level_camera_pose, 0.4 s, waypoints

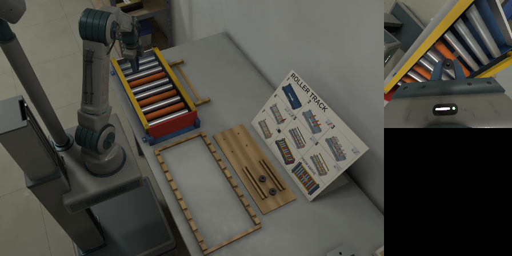R -259 1029 1145, 0 100 0, 21 0 98, 27. Base. Camera 1967, 0 79 61, 100 0 0
R435757536500600500521500598027 B500500500

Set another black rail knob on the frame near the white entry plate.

R411757557500600500486500599016
